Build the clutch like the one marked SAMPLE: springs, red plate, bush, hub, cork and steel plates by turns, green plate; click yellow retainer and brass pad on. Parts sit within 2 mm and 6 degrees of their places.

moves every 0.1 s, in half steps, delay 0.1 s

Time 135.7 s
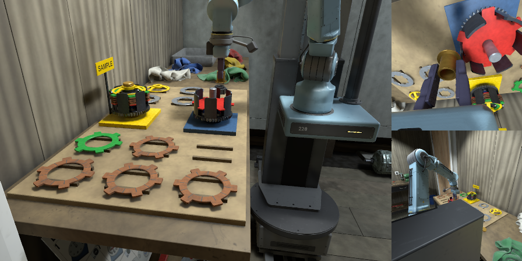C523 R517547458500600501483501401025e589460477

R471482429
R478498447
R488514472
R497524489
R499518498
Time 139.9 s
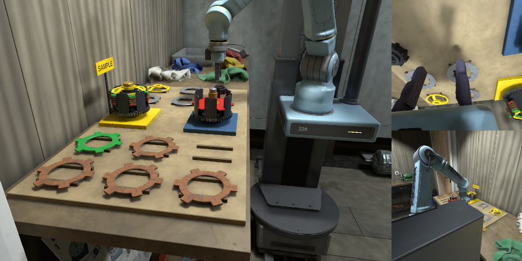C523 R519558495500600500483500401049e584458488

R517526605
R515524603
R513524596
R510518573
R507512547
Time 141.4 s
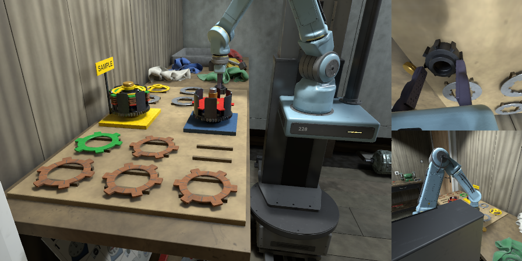C523 R524575527500600500483500401049e570461501

hold
hold
R500500500500498500460
R500500500500498500460
R500500500500500500460
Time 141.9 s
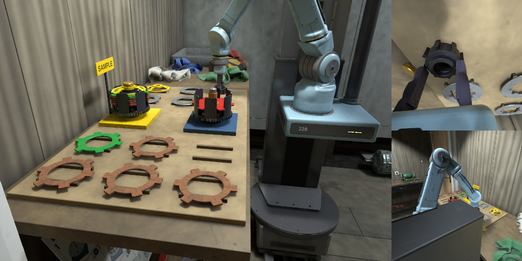C523 R523575527500600500484500401042e569461501

R500500500500500500460
hold
hold
hold
hold
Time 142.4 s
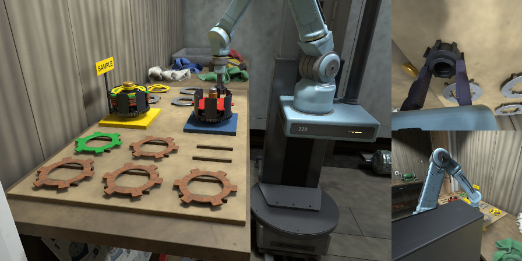C523 R523575527500600500484500401039e569461501

R500486500
R500472498
R499458489
R496450476
R492452450
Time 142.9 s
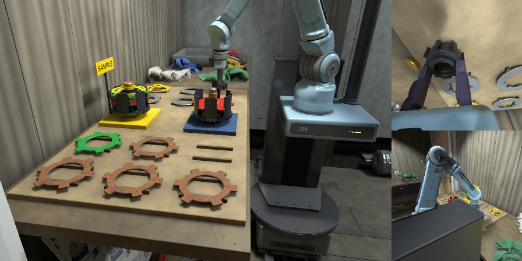C523 R523568525500600500484500401039e573459501

R490462425
R487466404
R485466397
R485466395
R485466395e519504457
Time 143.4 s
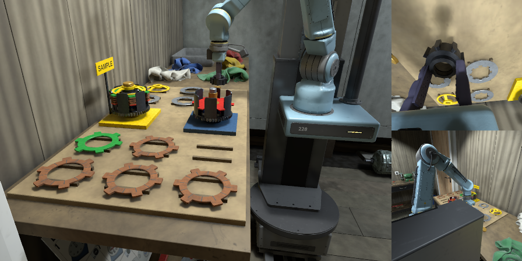C523 R520558503500600500484500401039e583456494

R485466395e515506456
R483466395
R484468399
R485468397
R485466395
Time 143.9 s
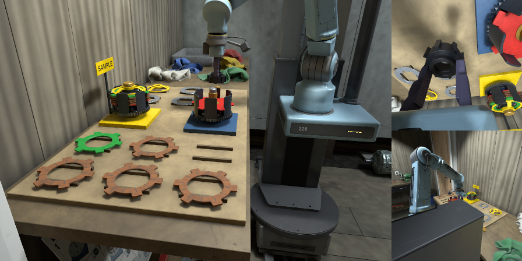C523 R516550474500600500484500401039e587458483

R485466397
R484466399
R485470403
R489484423
R493500447
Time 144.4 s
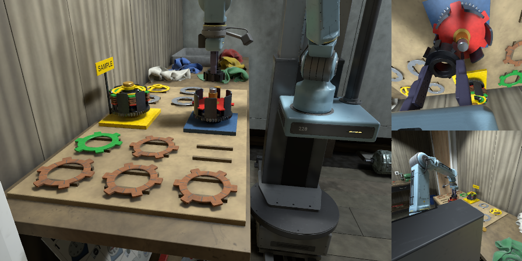C523 R512541447500600500484500401039e586463472

R497516472
R499524487
R499516496
hold
hold
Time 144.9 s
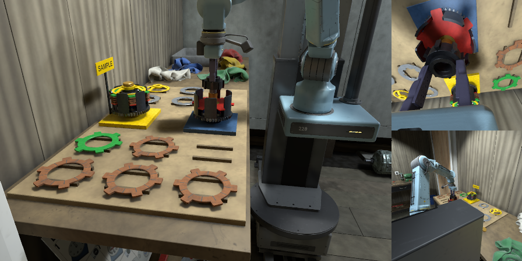C523 R511545441500600500484500401039e584467467

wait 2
R501500502
R501504502
R500516502
R500526500
R500532500
R500532500
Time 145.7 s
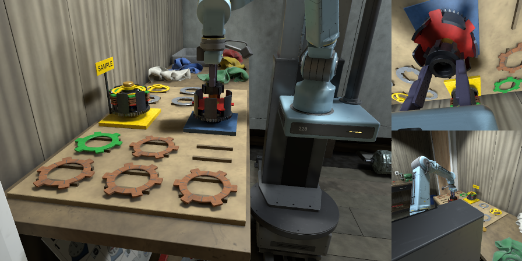C523 R511550441500600500484500401039e583468466

R500532500
R500528500
R502516500
hold
R500502500
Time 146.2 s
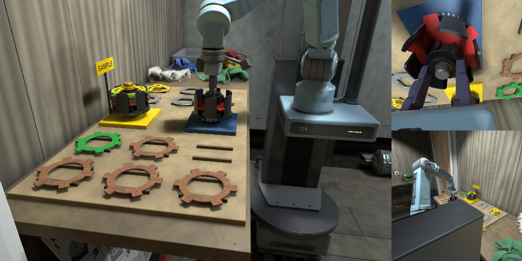C523 R511557442500600500484500401039e581470464

hold
R500500500500500500510
R500498502500500500504
hold
R500500500
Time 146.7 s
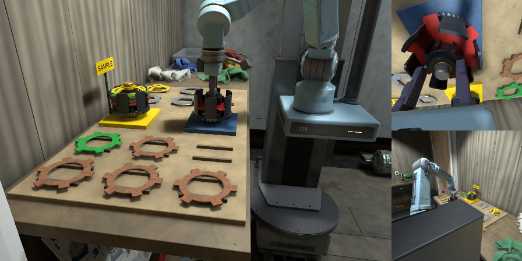C523 R511557442500600500484500401048e581470464

hold
hold
R500480500
R500462500
R500452500
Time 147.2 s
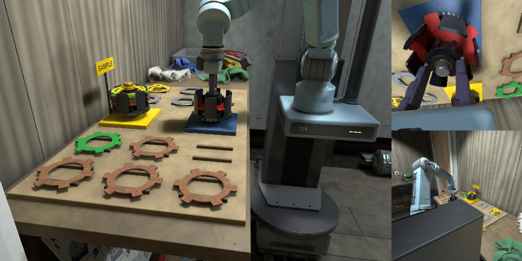C523 R511554442500600500484500401044e582470464

R500458498
R500474500
hold
hold
hold
hold
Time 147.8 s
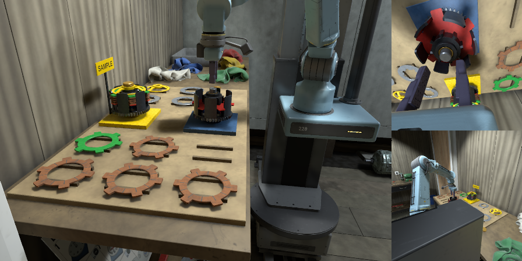C523 R511547442500600500484500401044e584467467

B506500500
B517500500
B529500500
B540500500
R500500498 B549500500
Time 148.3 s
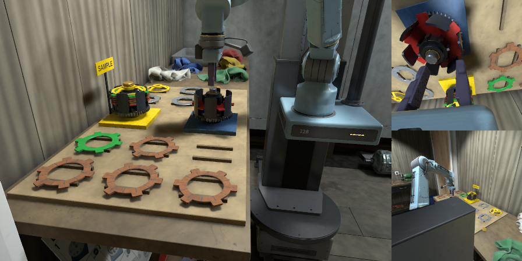C523 R510547433500600500484500401044e582467460

B556500500
B561500500
B563500500
B563500500
B560500500
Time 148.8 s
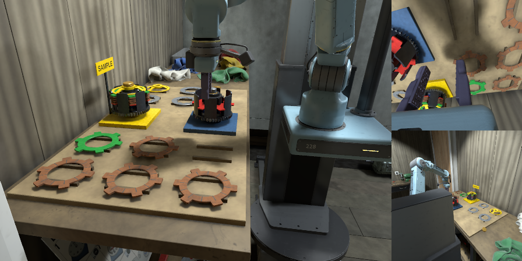C523 R504547402500600500484500401044e577467431

B554500500
B547500500
B539500500
B528500500
B516500500
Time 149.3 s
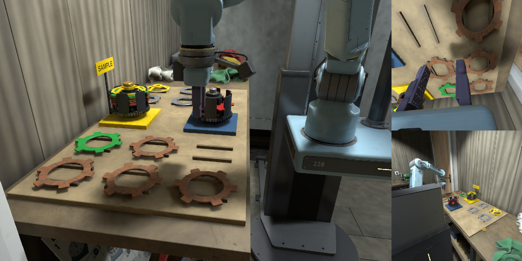C523 R500547376500600500484500401044e572467403

hold
hold
hold
hold
hold
R487516493
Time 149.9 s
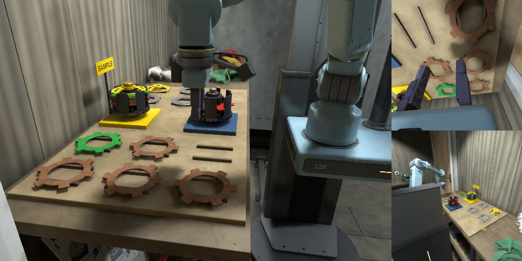C523 R500547374500600500484500401044e572467399

R475534485501500502500
R459554475501502504500
R450566469500502506485
R446572468502502507500
R450568471500500506500
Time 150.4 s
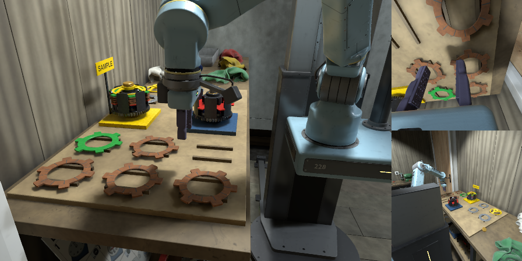C523 R492558369497600500483500401042e565475392

R461552476500500506500
R473534485
R488516491
hold
hold
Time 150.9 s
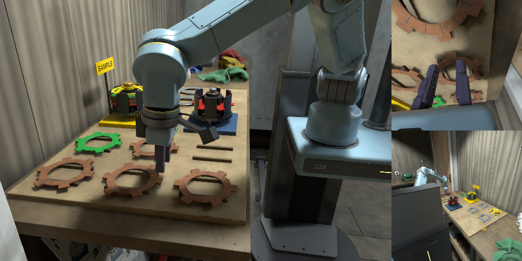C523 R482570363494600502483500402029e557486386

hold
R502520500
R504538501500498500500
R501544502
R500536502
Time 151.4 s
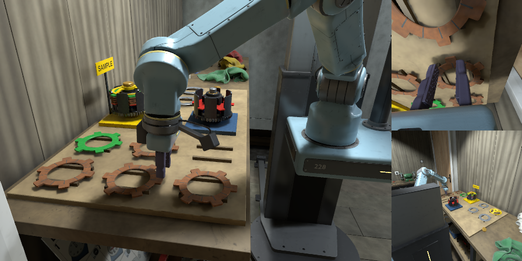C523 R483574363493600501483500401029e556487385

R500520502
hold
R500500502
R500500500500500500471
hold
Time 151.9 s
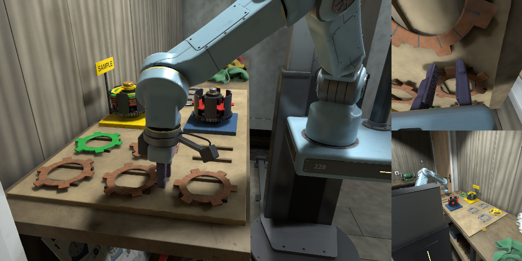C523 R483579364493600501484500401029e555489384

R500500500
hold
hold
hold
hold
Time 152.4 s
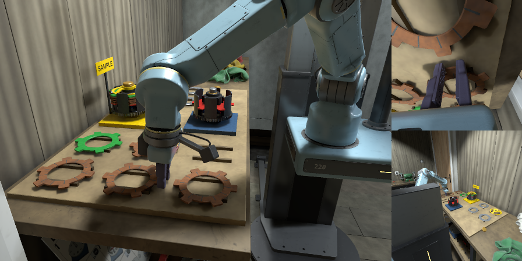C523 R483579364493600501484500401018e555489384

hold
R500486500500502500500
R501470502500508500500
R507452514500516502500
R515442529500522500500
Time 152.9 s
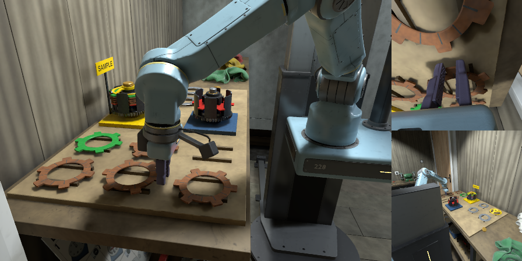C523 R483576364494600501481500402018e556488385

R527446554500528500500
R537458575500532500500
R544464587500534500500
R547466592500536500500
R548468595500538498500
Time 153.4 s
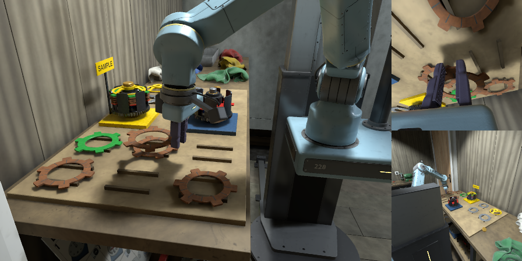C523 R491563380493600503456499410018e565475392

R548468595500538498500
R547468592502536499500e543462536
R548466595502536500500e542462537
R548468595500536500500e540462545
R546468594500536498500
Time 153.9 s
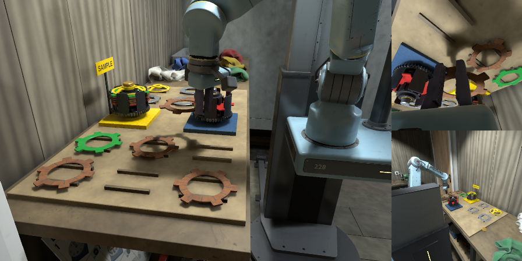C523 R503554405495600505428500431018e577463403

R543472589502536499500
R541478583502532500500
R531498564500526500500
R520520542500520500500
R511532521502516499500
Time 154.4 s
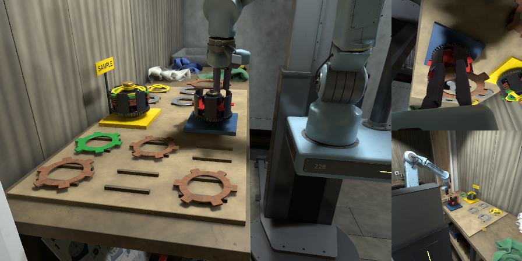C523 R515548427497600505410499455018e585455415

R506530510502512500500
R500518502500506500500
R500506500
hold
hold
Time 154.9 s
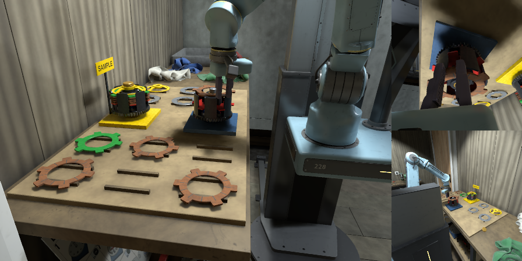C523 R516554430498600506407500464018e583457413

R498502501
R496506501502500500500
R496518499
R499530498
R500536500
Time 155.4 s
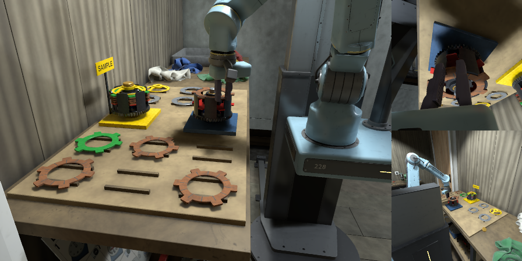C523 R515557430498600507407500464018e581458411

R500534502
R500520500
hold
R500500500
hold
hold
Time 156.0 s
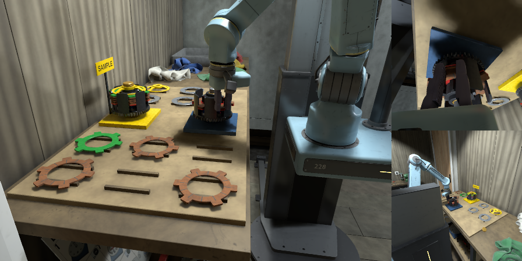C523 R515563430498600507407500464018e577460409

hold
R500500500500500500510
R500500500500500500505
hold
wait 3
R500480500
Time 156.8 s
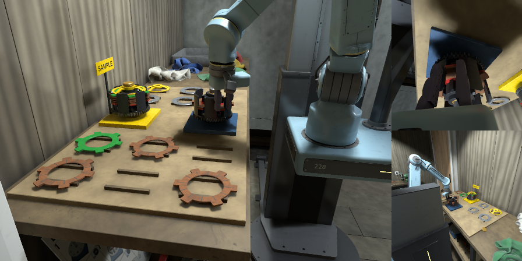C523 R515563430498600507407500464023e577460409

R498460500
R500456500
R500460500498502500500
R498456508492506498500
R495454519486508499500
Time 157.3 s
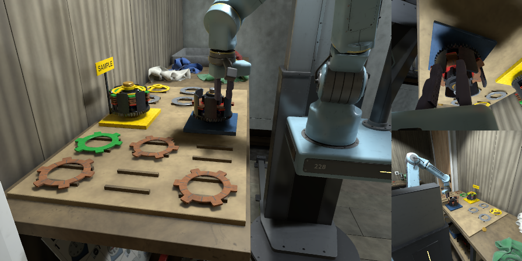C523 R515554430498600506407500464023e582457412

R489470543482510499500
R486492564480512499500
R482510580476516498500e443512521
R479518590474516498500e419526502
R478522594474516498500e402536504
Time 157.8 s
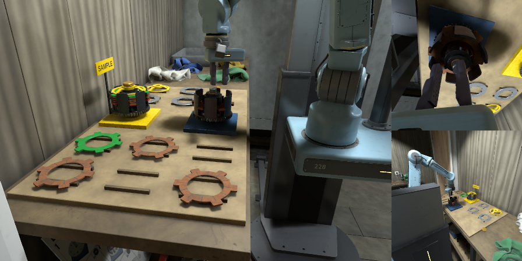C523 R512549444499599489403496475023e577455423

R478522595474518498500e393542516
R478522595474518498500e387550531
R477524597472518497500e385560547
R477522597471518499500e391564563
R478522594473516499500e413554583
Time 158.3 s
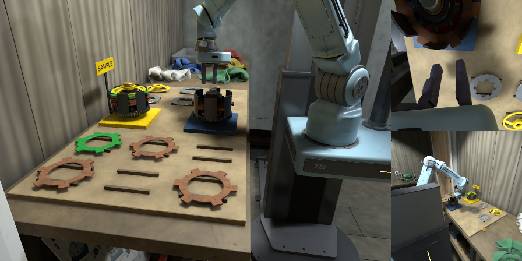C523 R506555469498593464400495492023e548467429

R479520592476516498500e435542601
R478520594474518498500
R479526590474516498500
R483538574476516498500
R487546552480514499500
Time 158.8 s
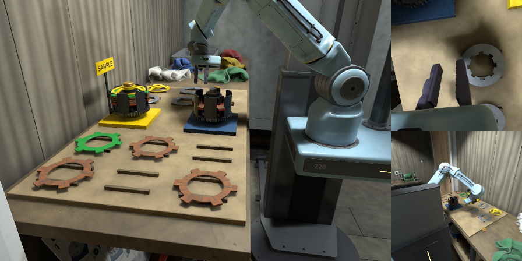C523 R501560492493583445400497508023e530481457

R493546527486510499500
R498536510492506500500
R500520500
R500506500498502500500
hold
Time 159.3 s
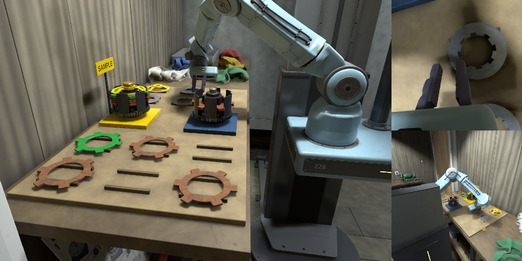C523 R498571502488574434401500517023e525490469

R500500500500500500500
R499502496
R495516486500498500500
R493530478
R492532475502498500500
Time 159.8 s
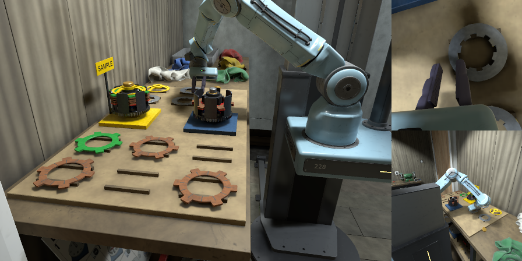C523 R498572500489574434401500517023e524490469

R495526478
R499514487
hold
hold
R500500500500500500489
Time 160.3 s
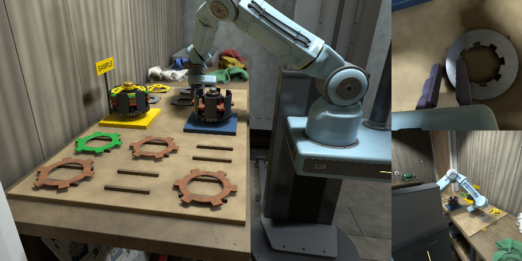C523 R497578496489575434401500516023e522493466

hold
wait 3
R500500500500500500495
hold
hold
R500488500
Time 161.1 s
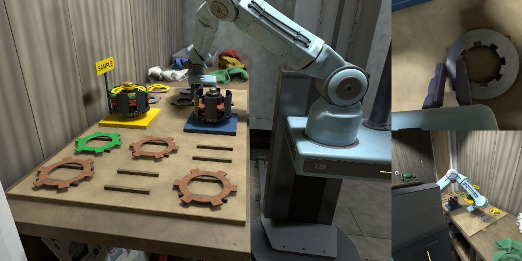C523 R497578496489575434401500516016e522493466

R500472498
R505450489e519468482
R513438474e528456470
R523438450
R530444429
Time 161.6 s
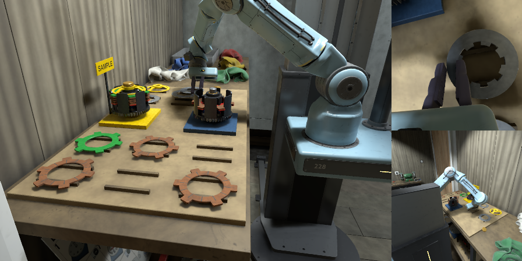C523 R498569493489575434401500516016e526486462

R536450416
R539452411
R540452409
R539454411
R538458415e573454438
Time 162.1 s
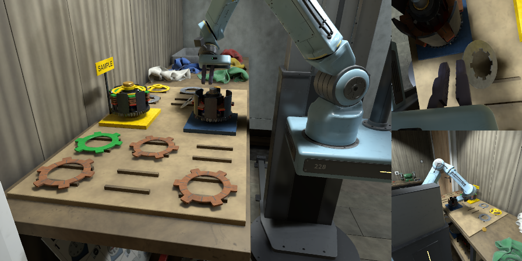C523 R508554471489575435401499516012e541470444

R521474448
hold
hold
hold
R497516512496504501500
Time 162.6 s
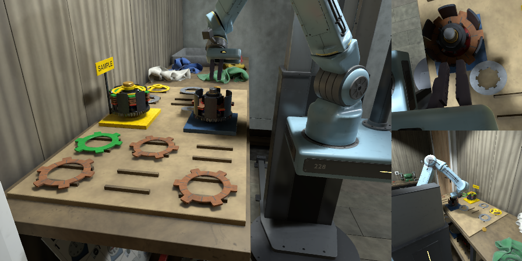C523 R513549460489575435401500516012e552464435

R495534528492508500500
R491554545487514501500
R489568553485518500513
R487574559484518500500
R488568555485516500500
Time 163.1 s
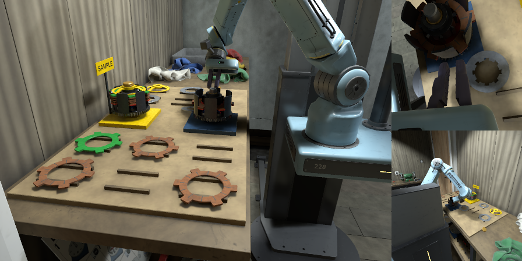C523 R511559468482569430403501526013e539472445

R491552543489514501500
R495534528491510502500
R497516514
hold
hold
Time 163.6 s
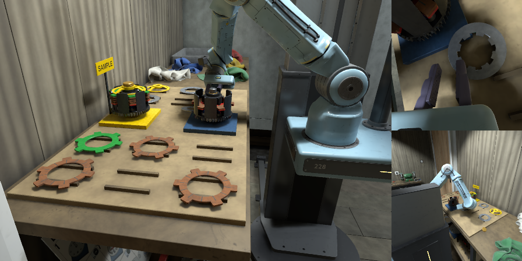C523 R509572478474561425407504535025e529482459

hold
R496512484502500499500
R491524471
R488528466
R492522475
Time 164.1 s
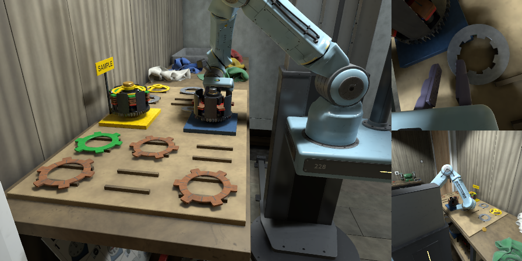C523 R508574475474562426407504535025e527484456

R496512484
R500504494
hold
hold
R500500500500500498488
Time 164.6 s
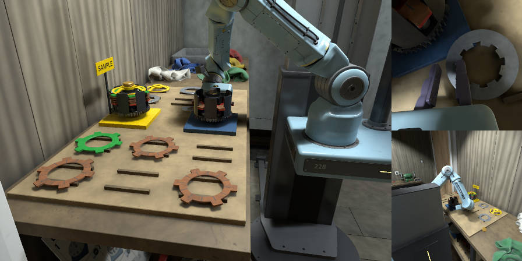C523 R507577471474562426407504535025e526486454

hold
R500500500500500500500
hold
hold
R500500500500500500495
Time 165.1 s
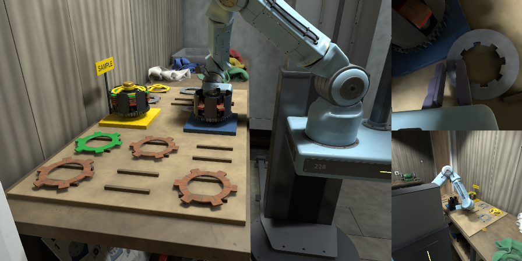C523 R507577471475562426407504535017e526486453

hold
hold
R500476500e511486488
R500446500502498500500
R502418500506492500500
